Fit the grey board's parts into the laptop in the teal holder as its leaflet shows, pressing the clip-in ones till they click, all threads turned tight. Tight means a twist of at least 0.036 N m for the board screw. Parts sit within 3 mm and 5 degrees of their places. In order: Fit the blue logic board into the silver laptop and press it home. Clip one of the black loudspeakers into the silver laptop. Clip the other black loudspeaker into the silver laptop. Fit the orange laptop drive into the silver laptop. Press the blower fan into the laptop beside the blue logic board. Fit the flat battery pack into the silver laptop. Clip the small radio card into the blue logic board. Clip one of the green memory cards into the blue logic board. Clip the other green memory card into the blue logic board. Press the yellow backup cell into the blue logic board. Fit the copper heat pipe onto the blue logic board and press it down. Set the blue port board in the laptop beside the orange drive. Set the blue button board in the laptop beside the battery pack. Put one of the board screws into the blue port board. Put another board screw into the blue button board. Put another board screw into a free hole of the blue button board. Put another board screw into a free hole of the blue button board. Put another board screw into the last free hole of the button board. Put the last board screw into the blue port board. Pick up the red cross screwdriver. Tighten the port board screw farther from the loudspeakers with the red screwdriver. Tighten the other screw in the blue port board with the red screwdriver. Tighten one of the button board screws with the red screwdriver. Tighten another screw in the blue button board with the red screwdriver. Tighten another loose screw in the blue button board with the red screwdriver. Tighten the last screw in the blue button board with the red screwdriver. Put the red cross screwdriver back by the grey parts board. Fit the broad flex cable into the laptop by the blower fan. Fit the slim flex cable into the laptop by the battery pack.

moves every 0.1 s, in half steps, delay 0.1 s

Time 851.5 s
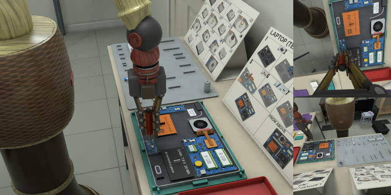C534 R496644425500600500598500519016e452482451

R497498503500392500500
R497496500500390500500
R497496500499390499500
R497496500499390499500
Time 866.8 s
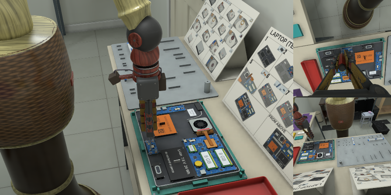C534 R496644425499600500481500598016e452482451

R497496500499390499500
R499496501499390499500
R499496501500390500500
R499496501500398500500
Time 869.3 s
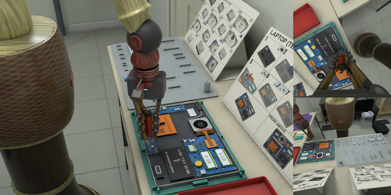C534 R496646425500600499402500520016e453484451

R499500501503506500500
R499500501501542501500
R497500503500584500500
R497500503500606500500
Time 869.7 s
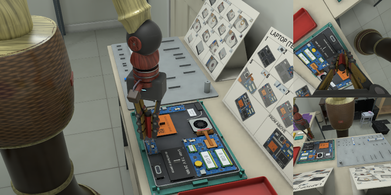C534 R496646424500600500408500538016e453484450

R497500503501610499500
R497500503501610499500
R497500503501610499500
R499500504500612500500
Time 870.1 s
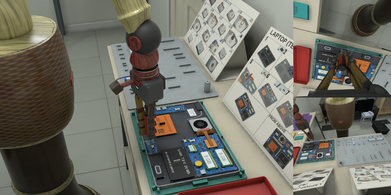C534 R496646425500600500461500592016e453484450

R499500504500608500500
R499500504501582499500
R497496500500476500500
hold
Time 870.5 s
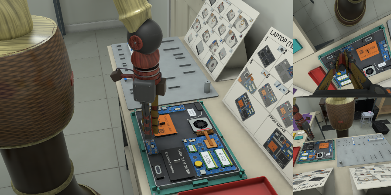C534 R496646425499600499521501598016e453484451

hold
hold
hold
R500490503500494500500
R501486501500486500500
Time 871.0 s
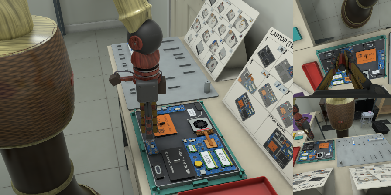C534 R496646425499600499498501600016e453484451

R503484503500468500500
R506484503500448497500
R506488503500430497500
R503490503500418500500
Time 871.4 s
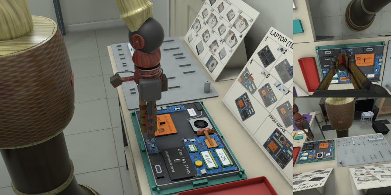C534 R497645425499600499476500597016e453483451

R503496503500412500500
R504496501500410500500
R503498503500410500500
R503496503500412500500
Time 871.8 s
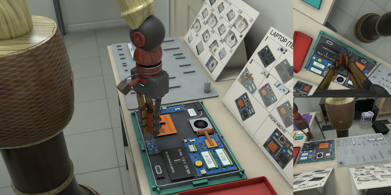C534 R498644425500600500425500566016e453483451

R502494504499418499500
R503494503499424499500
R500496503500436500500
R501496501500450500500
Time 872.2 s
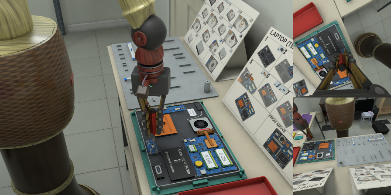C534 R499643425500600499401500512016e453483452

R501496501500464500500
R500496503500474500500
R500496503500482500500
R497496503500488500500
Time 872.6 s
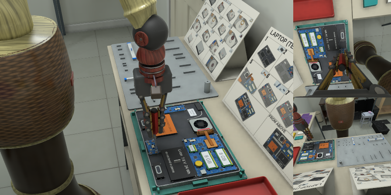C534 R500643425500600500401500483016e454483452

R499496501500494500500
hold
hold
hold
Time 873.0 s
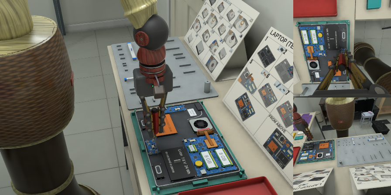C534 R500643425500600500403500477016e454483452

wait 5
R497500503
R497506503
R499506501
R499502501499498499500
R500498500
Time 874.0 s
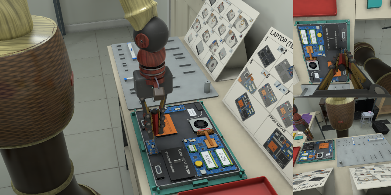C534 R500645425500600500403500478016e454484451

hold
R499496501
R499496504
R496496504
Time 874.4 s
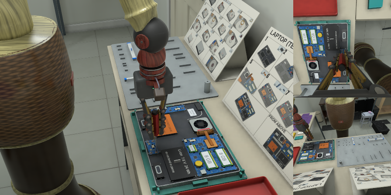C534 R500645425500600500403500477016e454484451

R493496502
R494498500
R497498500501508501500
R499498501501544501500
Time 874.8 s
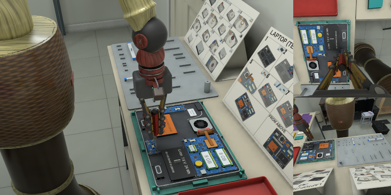C534 R500645425501600499403501477016e454484451

R497498503501584501500
R497498503500604500500
R497496503500608500500
R497496503501610499500
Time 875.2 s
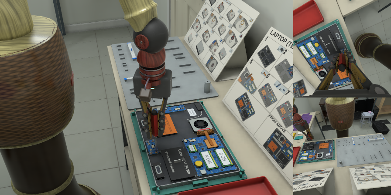C534 R500645425500600500403500525016e454484451

R497496503503610500500
R497496503503610500500
R497496503501610501500
R497496503500610500500
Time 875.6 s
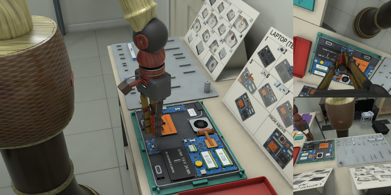C534 R500645425500600500450500586016e454484451

R497496503501610499500
R497496503501610499500
R497496503503610500500
R499496501501608501500
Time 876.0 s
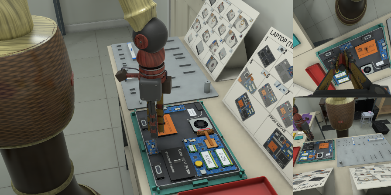C534 R500645426501600500526500597016e454484451

R497498503501608501500
R497498503500610500500
R497496503500610500500
R497496503501610499500
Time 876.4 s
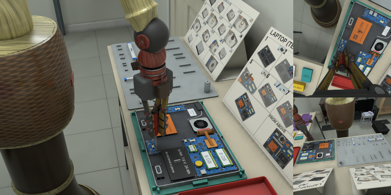C534 R500645426500600500586500550016e455484451

R499496501501610499500
R499498501501610501500
R499496501501610501500
R497496503500610500500
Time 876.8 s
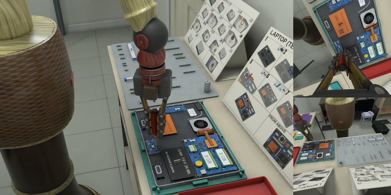C534 R501645426500600500597500474016e455484451

R497496503500610500500
R497496500501610499500
R497496500503610500500
R497496500501610501500
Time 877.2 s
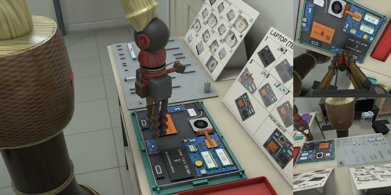C534 R501645425500600500550500413016e455484451

R497496503501602501500
R497490503500566500500
R497482503500518500500
R497484503500460500500
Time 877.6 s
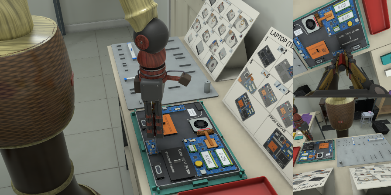C534 R501645425500600500485500401016e454484451

R499490501499416499500
R499496501499396499500
R501496501497392500500
R499496501499392501500
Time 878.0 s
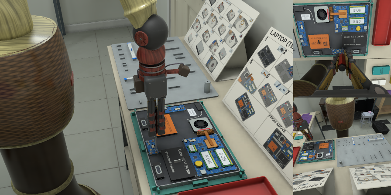C534 R500643426500600500532500405016e454483452

R497496503500390500500
R497496503500390500500
R496496502499392499500
R496496502499392499500
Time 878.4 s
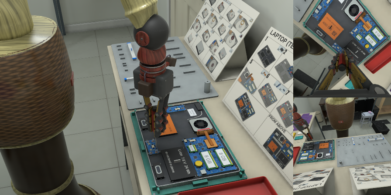C534 R501643426500600500589500455016e454483452

R497496503500390500500
R497498503499390501500
R497498503499390501500
R496496502500390500500
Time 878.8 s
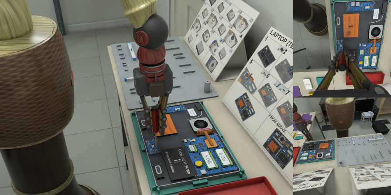C534 R500643426500600500595500531016e454483452

R497496500500392500500
R497496500499392499500
R496496502499390499500
R496496502497390500500
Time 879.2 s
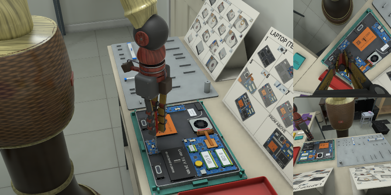C534 R500643426500600500546500589016e454483452

R497496500499390501500
R499496501499390501500
R499496501500390500500
R497498500500392500500
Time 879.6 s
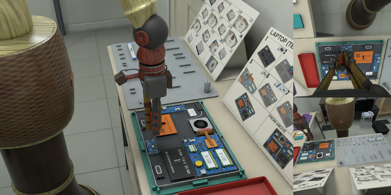C534 R500643426500600500469500595016e454483452

R497496500499392499500
R499496501499390499500
R499496501499396499500
R499496501500434500500
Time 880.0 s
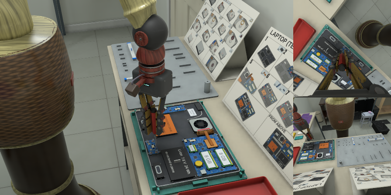C534 R500643425500600500411500545016e453483452

R499496501500474500500
hold
hold
hold
